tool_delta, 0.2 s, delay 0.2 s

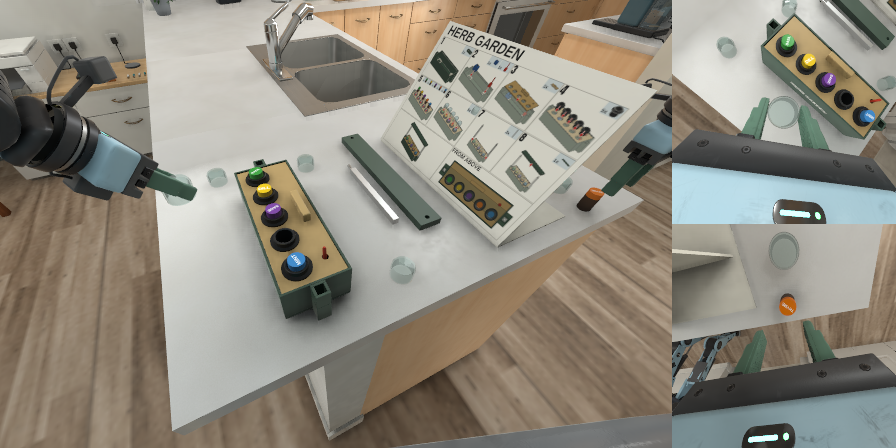R 531 340 419, -2 100 2, 89 1 46, 52. L -233 267 326, 34 81 48, 82 0 -58, 41. Base. Head -6 47. Camera 1342, 0 73 68, 100 0 0

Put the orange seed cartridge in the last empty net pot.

R517512516499499500500 L500500500500500500490 B500500500
